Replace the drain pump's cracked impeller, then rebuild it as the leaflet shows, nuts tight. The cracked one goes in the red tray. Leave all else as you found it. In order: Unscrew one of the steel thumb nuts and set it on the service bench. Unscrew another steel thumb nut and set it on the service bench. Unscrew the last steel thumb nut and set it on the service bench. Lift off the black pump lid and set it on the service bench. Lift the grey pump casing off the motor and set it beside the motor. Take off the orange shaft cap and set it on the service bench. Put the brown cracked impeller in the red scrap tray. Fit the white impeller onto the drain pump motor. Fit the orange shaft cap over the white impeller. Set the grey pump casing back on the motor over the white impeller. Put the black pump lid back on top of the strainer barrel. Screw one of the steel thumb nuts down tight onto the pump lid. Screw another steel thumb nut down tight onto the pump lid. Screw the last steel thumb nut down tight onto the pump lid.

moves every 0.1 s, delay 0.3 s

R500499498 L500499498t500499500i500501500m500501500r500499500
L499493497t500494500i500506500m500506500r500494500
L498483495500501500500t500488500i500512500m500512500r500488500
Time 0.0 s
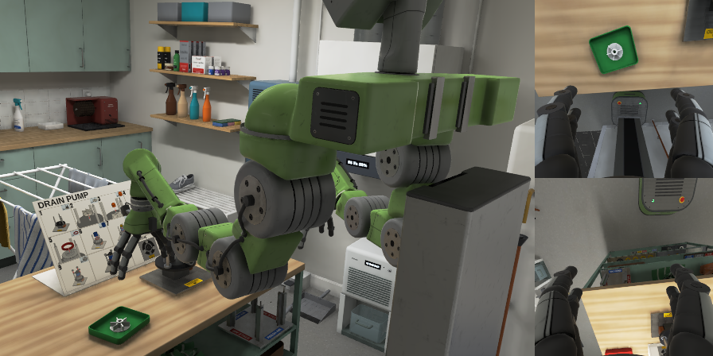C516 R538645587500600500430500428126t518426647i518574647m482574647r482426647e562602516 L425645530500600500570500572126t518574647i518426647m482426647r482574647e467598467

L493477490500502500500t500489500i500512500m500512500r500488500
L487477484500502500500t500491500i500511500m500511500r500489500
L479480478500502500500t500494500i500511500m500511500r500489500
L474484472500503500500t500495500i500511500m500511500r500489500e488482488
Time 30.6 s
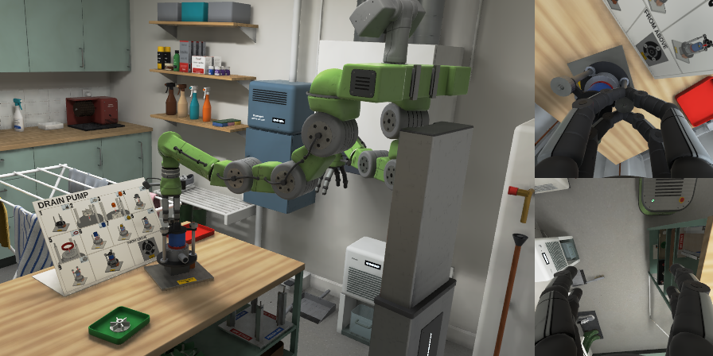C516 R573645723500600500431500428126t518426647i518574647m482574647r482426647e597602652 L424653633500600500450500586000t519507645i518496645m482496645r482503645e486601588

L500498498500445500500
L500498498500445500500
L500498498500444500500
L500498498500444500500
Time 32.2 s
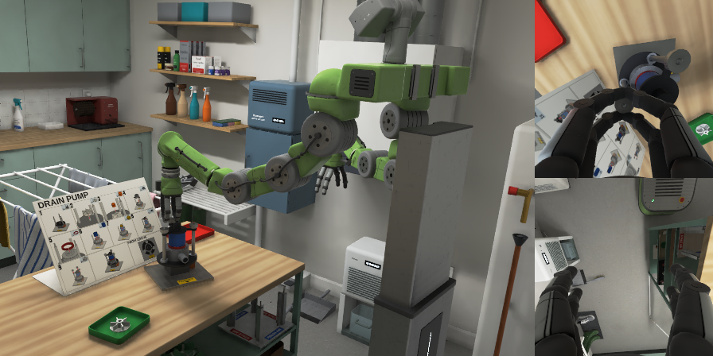C516 R573645723500600500431500428126t518426647i518574647m482574647r482426647e597602652 L424652634500600500556500417000t519505645i518497645m482495645r482502644e485608589

L501498498500448500500r500489494
L501498498500467500500i500512494r500488494
Lm500514493
Lt499493497i500510496m500511495r500490496
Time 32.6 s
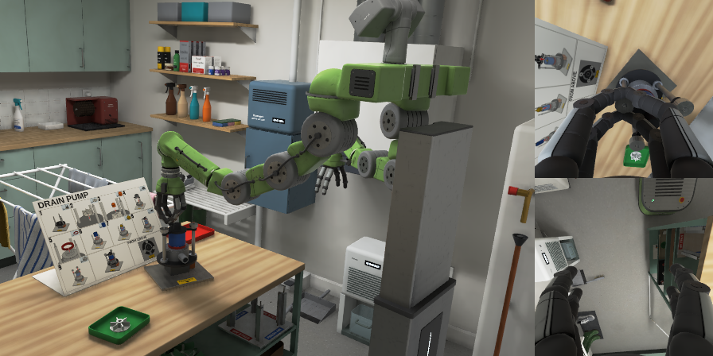C516 R573645723500600500431500428126t518426647i518574647m482574647r482426647e597602652 L424652633500600500600500494000t519506645i518497645m482496645r482502644e485608589

Lt499494498i500508497m500509496r500493497
Li500508496r500492496
Lm500510495
Li500509495r500491496
L502498498i500509496
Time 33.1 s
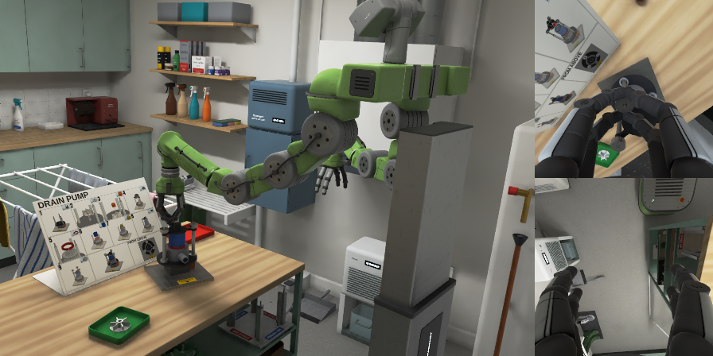C516 R573645723500600500431500428126t518426647i518574647m482574647r482426647e597602652 L424652633500600500600500504000t519506646i518497645m482496645r482503645e485608589

hold
Lt499493497i500510496m500512495
Lt499494497i500509496m500511495
hold
L501499498500499500500t499495497i500507496m500509495r500493496
L501498498t499501499i500500498m500501498r500501499
L501498498500510500500t499507501i500491501m500492501r500509501
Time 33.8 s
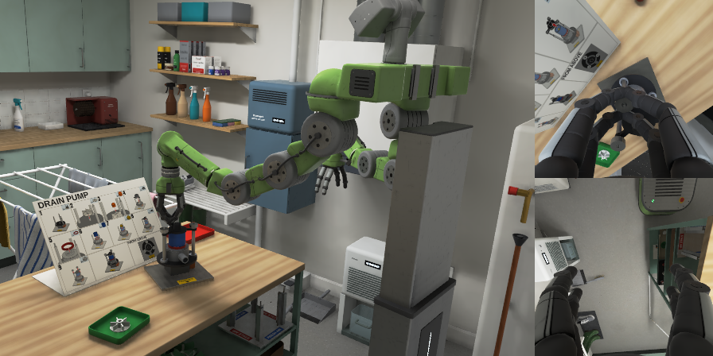C516 R573645723500600500431500428126t518426647i518574647m482574647r482426647e597602652 L424652633500600500600500503000t519505646i518497646m482496646r482502645e485609589

L501497498500531500500t499509501i500488501m500489501r500512502
L502497498500547500500t499509501i500488501m500489501r500513501
L502499498500552500500t500506501i500491501m500494501r500509501
L501500498500552500500i500497500m500498500r500503500
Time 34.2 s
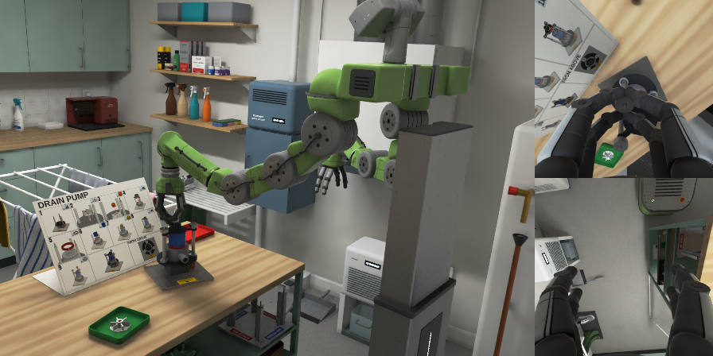C516 R573645723500600500431500428126t518426647i518574647m482574647r482426647e597602652 L424652633500600500597500474008t519513646i518489646m482488646r482511646e485608589

L500499499501552500500t500499500
L501499499500552500500i500502500r500499500
L502500499500552500500r500499500
L501499499500552500500
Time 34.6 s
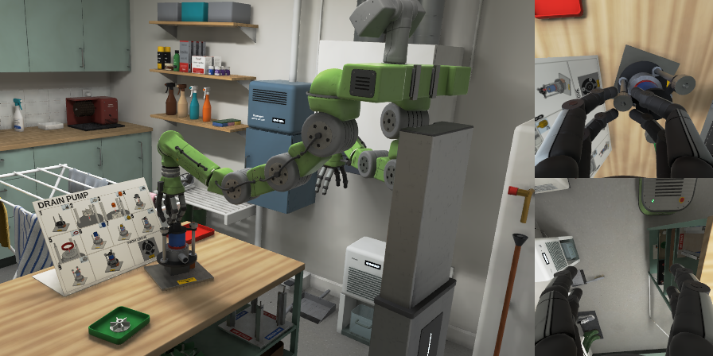C516 R573645723500600500431500428126t518426647i518574647m482574647r482426647e597602652 L424652633500600500559500419017t519517647i518484646m482485647r482516646e485608589

L501499498500552500500
L501499498500552500500
L501499499500553500500
L501499499500553500500
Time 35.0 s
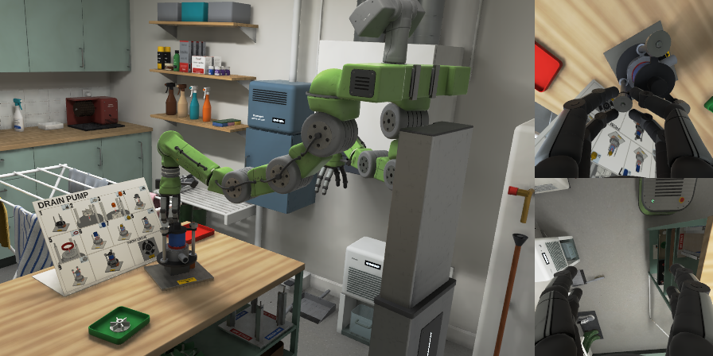C516 R573645723500600500431500428126t518426647i518574647m482574647r482426647e597602652 L424652633500600500485500401014t518515647i518485646m482485646r482515646e485607589

L501499499500552500500
L501499499500552500500
L501499499500552500500
L501499499500552500500
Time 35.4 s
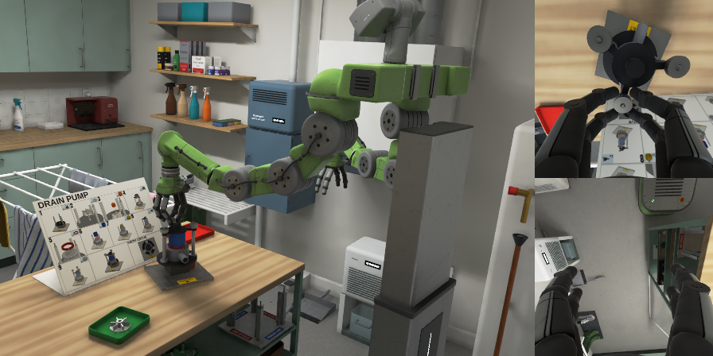C516 R573645723500600500431500428126t518426647i518574647m482574647r482426647e597602652 L424652633500600500419500441014t518515647i518485646m482485646r482515646e485605588

L501499499500552500500
L501499499500552500500
L501499499501552500500
L501499499501552500500
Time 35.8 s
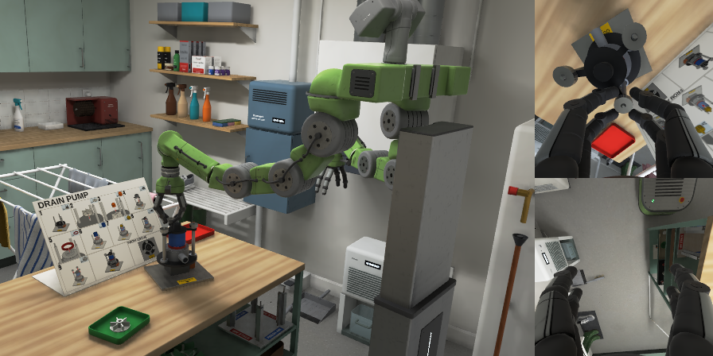C516 R573645723500600500431500428126t518426647i518574647m482574647r482426647e597602652 L424652633500600500401500515014t518515647i518485646m482485646r482515646e485603588

L501499498500552501500
L501499498500552501500
L501500499500552500500
L501500499500552500500
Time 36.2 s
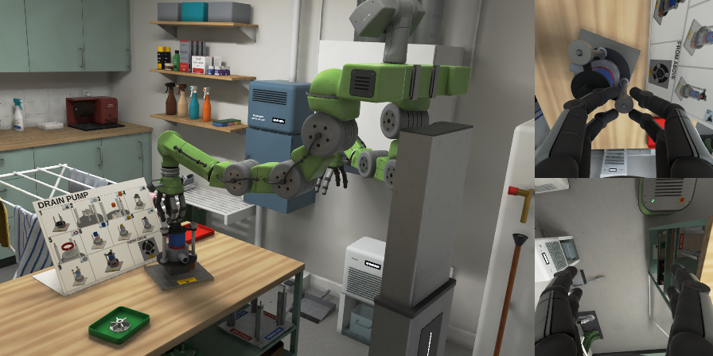C516 R573645723500600500431500428126t518426647i518574647m482574647r482426647e597602652 L424652633500600500440500580014t518515647i518485646m482485646r482515646e486601588

L501499499500552500500
L501499499500552500500
L501499499501552500500
L501499499501552500500
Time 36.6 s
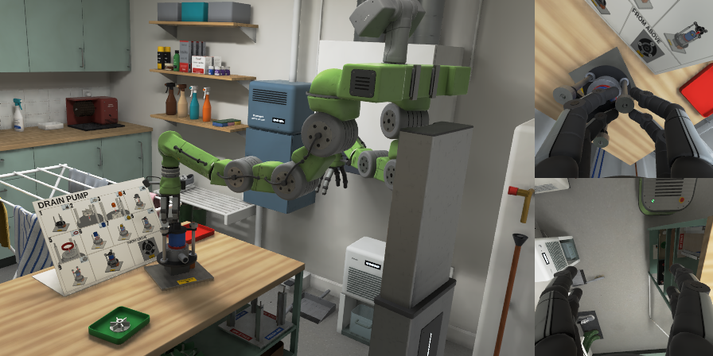C516 R573645723500600500431500428126t518426647i518574647m482574647r482426647e597602652 L424652633500600500523500597014t518515647i518485646m482485646r482515646e486598588

L501499498500552500500
L501499498500541500500
L501500499500520500500
hold
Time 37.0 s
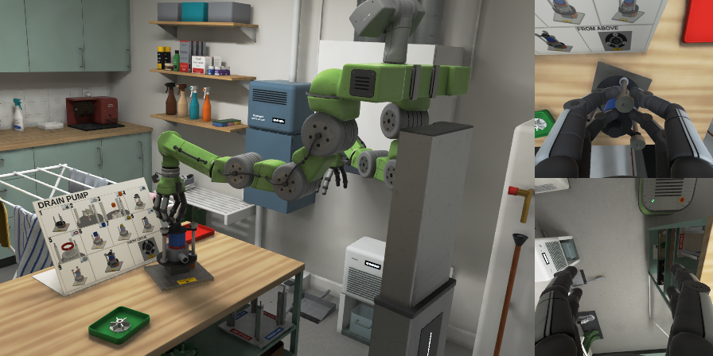C516 R573645723500600500431500428126t518426647i518574647m482574647r482426647e597602652 L424652633500600500584500554014t518515647i518485646m482485646r482515646e487595588

hold
hold
Lt500495500i500505500m500504500r500495500
L501499499500499500500
L501499499500498500500t500495500i500505500m500504500r500495500
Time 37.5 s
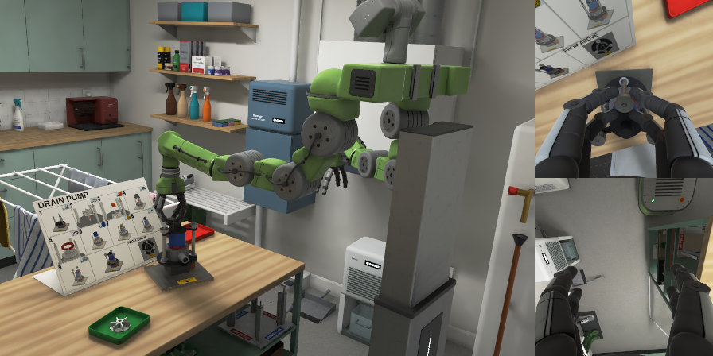C516 R573645723500600500431500428126t518426647i518574647m482574647r482426647e597602652 L424652633500600500589500546014t518515647i518485646m482485646r482515646e487594588

L501499498500498500500t500500499i500505500m500505500r500495500
L500499498500498500500i500505500m500505500r500495500
L500499498500495500500i500501500m500505500r500495500
L501499498500476500500m500505500r500499500
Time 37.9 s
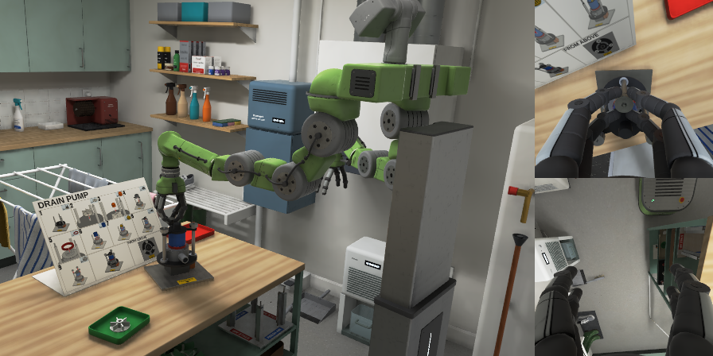C516 R573645723500600500431500428126t518426647i518574647m482574647r482426647e597602652 L424652633500600500588500548005t518511647i518490647m482489646r482510647e487594588

L501499498500456500500t500496499i500506497m500504498r500494497
L501499499500446500500t500492497i500513494m500510494r500488494
L501499499500445500500t500488496i500517492m500515492r500483492
L501499499500445501500i500514493r500484492
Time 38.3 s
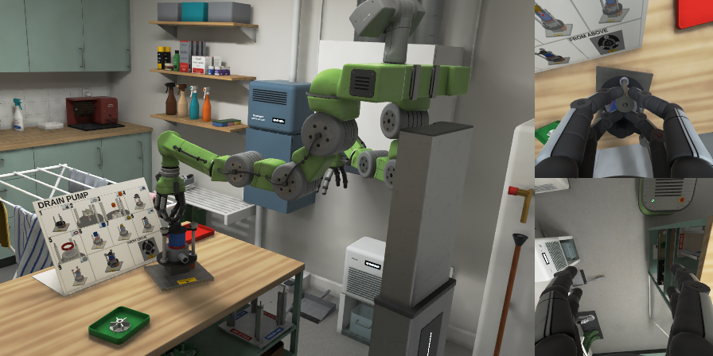C516 R573645723500600500431500428126t518426647i518574647m482574647r482426647e597602652 L424652633500600500566500575003t518512646i518493646m482494647r482507647e486595588

L501498499500445501500t500491496i500513494
L501498499500445500500t500491496
L500499499500444500500
L500499499500444500500i500514493m500515493r500484492
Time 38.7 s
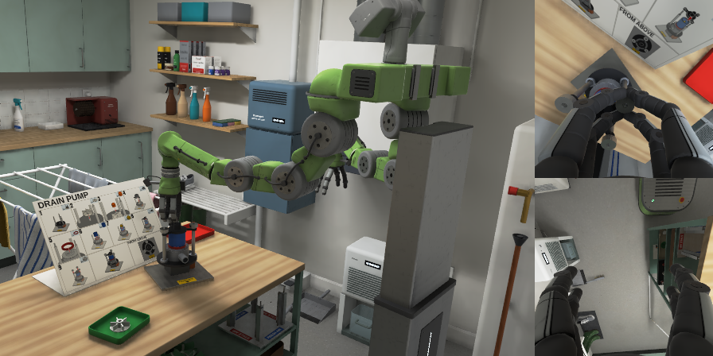C516 R573645723500600500431500428126t518426647i518574647m482574647r482426647e597602652 L424652633500600500490500600000t519509646i518497645m482494646r482505646e486599588

L500499498500445500500
L500499498500445500500
L500498498500445500500
L499498498500445500500
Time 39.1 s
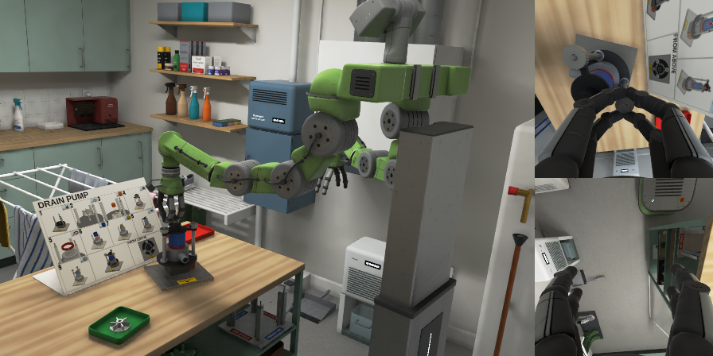C516 R573645723500600500431500428126t518426647i518574647m482574647r482426647e597602652 L424652633500600500420500560000t519509646i518497645m482494646r482505646e486602588

L499499498500444500500
L500499497500444500500
L500499497500445500500t500491496m500516492
L500499497499445500500
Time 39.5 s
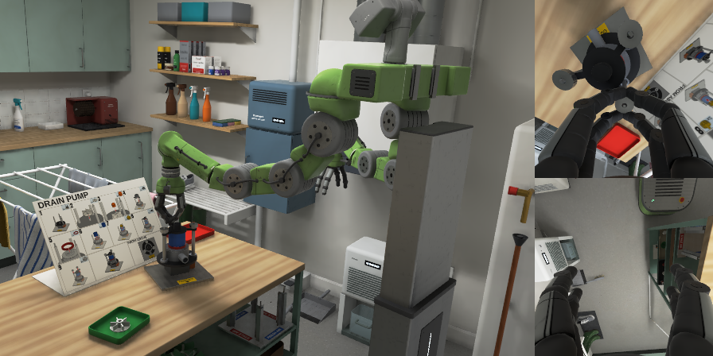C516 R573645723500600500431500428126t518426647i518574647m482574647r482426647e597602652 L424652634500600500402500482000t519508646i518497645m482494646r482505646e486604588

L500499497499445500500
L500499497500444500500
L500499497500444500500
L500499497500444500500
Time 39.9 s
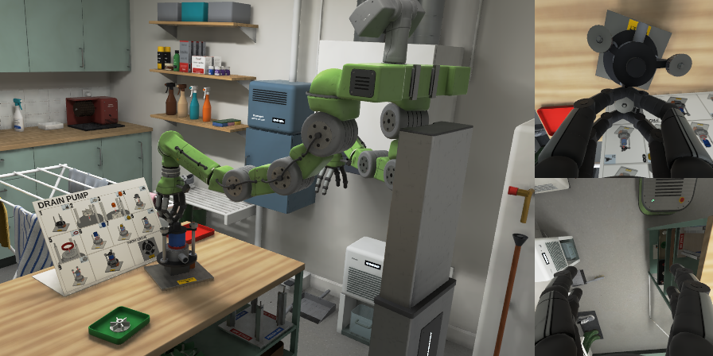C516 R573645723500600500431500428126t518426647i518574647m482574647r482426647e597602652 L424652634500600500447500415000t519508646i518497645m482494646r482505646e485606589

L500499497500445500500
L501499497500445500500
L501499497500445500500
L501499497500445500500
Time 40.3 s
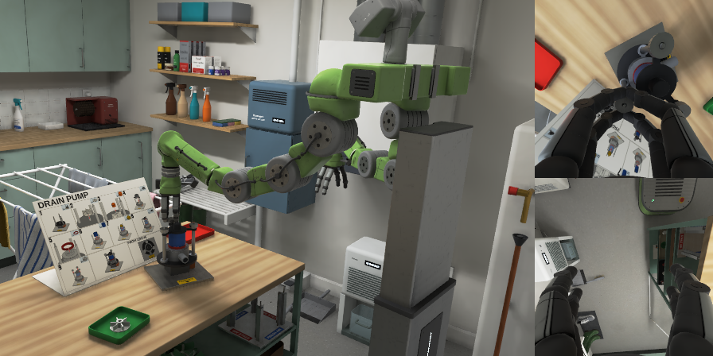C516 R573645723500600500431500428126t518426647i518574647m482574647r482426647e597602652 L424652634500600500527500404000t519508646i518497645m482494646r482505646e485607589

L501499497500445500500
L501499497500444500500
L501499497500448500500
L501499497500467500500
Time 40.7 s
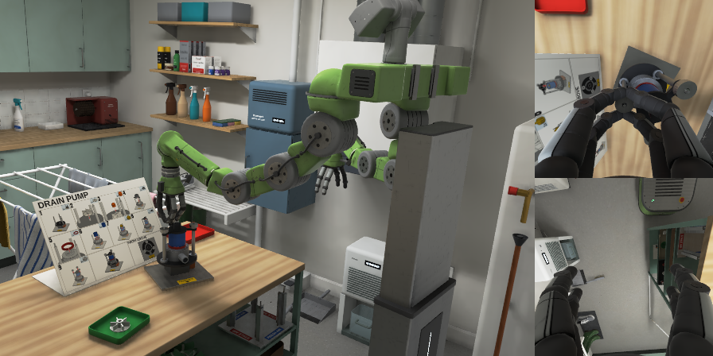C516 R572645723500600500431500428126t518426647i518574647m482574647r482426647e597602652 L424652634500600500589500454000t519508646i518497645m482494646r482505646e485608589

hold
hold
hold
L502498498500500500500t500496499i500503498m500507497r500495497
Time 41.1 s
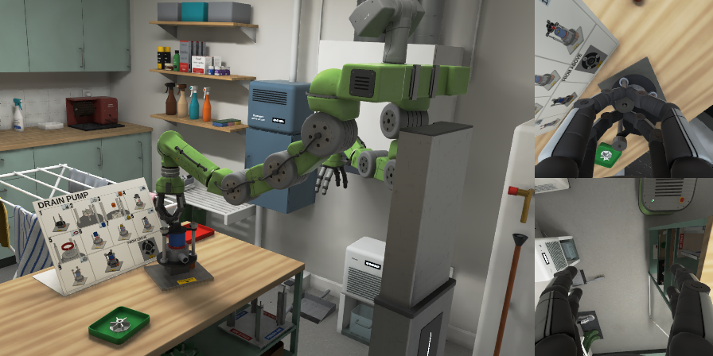C516 R573645723500600500431500428126t518426647i518574647m482574647r482426647e597602652 L424652633500600500600500503000t519508646i518497645m482494646r482505646e485609589

L502498498500503500500t500502501i500495501m500498501r500503501
L501498498500521500500t500506500i500491501m500494500r500507500
L501498497500541500500t500507500i500491501m500493500r500507500
L501499498500551500500t500506500i500491501m500493500r500507500
L501500498500552500500t500502500i500493500
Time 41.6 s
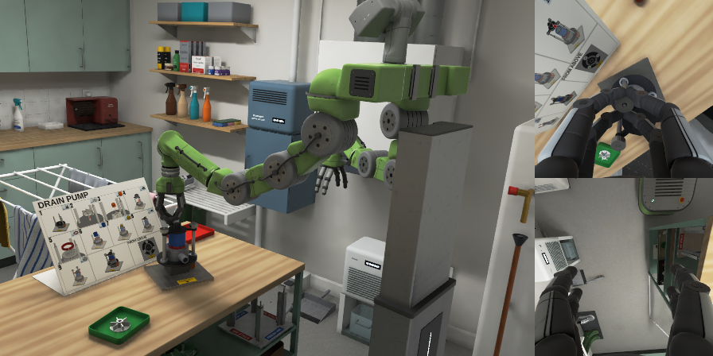C516 R572645723500600500431500428126t518426647i518574647m482574647r482426647e597602652 L424652633500600500600500498000t519509646i518494646m482493646r482507646e485609589

L501499499500552500500i500497500
L501499499500552500500
L501499499500552500500i500501500
L502499499500552500500
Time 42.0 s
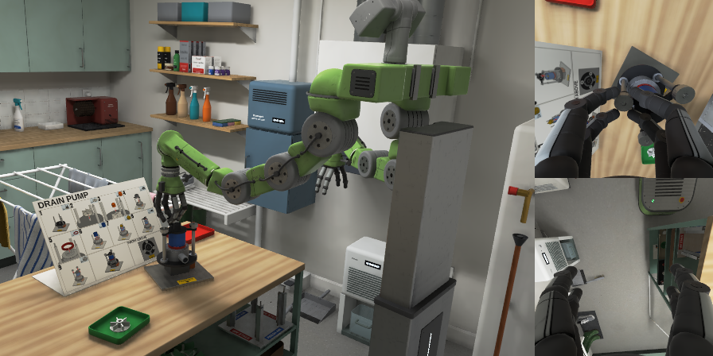C516 R573645723500600500431500428126t518426647i518574647m482574647r482426647e597602652 L424651633500600500565500424016t519516646i518484646m482485646r482515646e485608589

L501499499500552500500
L501499499500552500500
L501499498500552500500
L501499499500552500500
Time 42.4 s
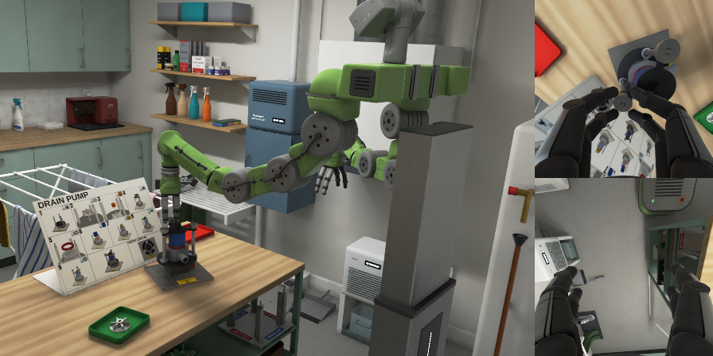C516 R573645723500600500431500428126t518426647i518574647m482574647r482426647e597602652 L424651633500600500503500400015t519516646i518485646m482485646r482515646e485607589

L501499499500553500500
L501500499500552500500
L501499498500552500500
L501499499500552500500
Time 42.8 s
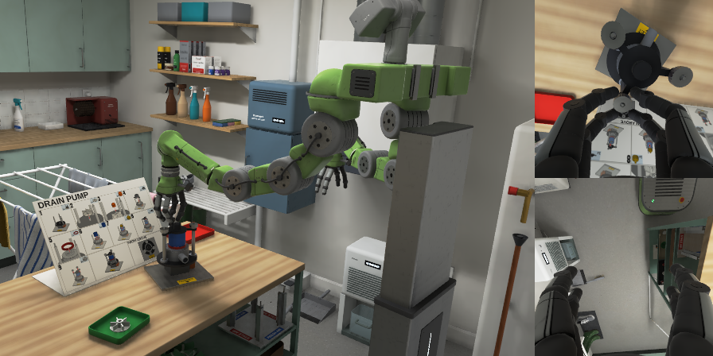C516 R573645723500600500431500428126t518426647i518574647m482574647r482426647e597602652 L424651633500600500431500427015t519516646i518485646m482485646r482515646e485605589

L501499499500552500500
L501499499500552500500
L501499499501552500500
L501499499501552500500
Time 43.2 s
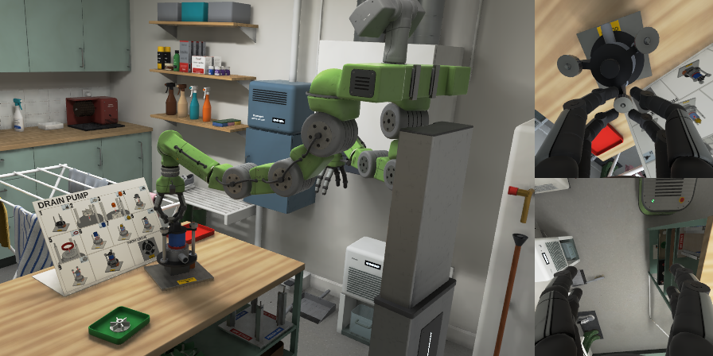C516 R573645723500600500431500428126t518426647i518574647m482574647r482426647e597602652 L424652633500600499400500506015t519516646i518485646m482485646r482515646e485603589

L501499498500552500500
L501499498500552501500
L501499499501553500500
L501500499500553500500
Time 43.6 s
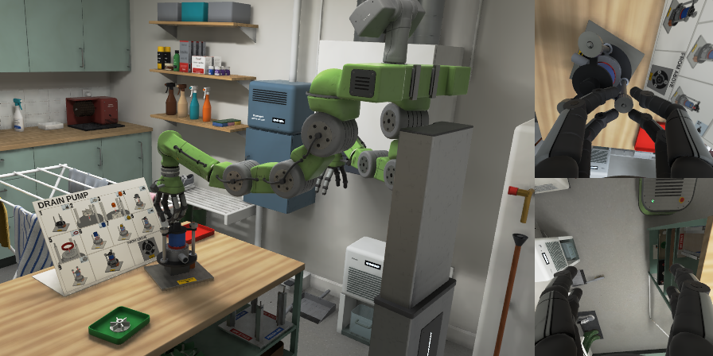C516 R573645723500600500431500428126t518426647i518574647m482574647r482426647e597602652 L424652633500600500427500568015t519516646i518485646m482485646r482515646e486601588

L501499499500552500500
L502500499500552500500
L501499499500552500500
L501499499501552500500
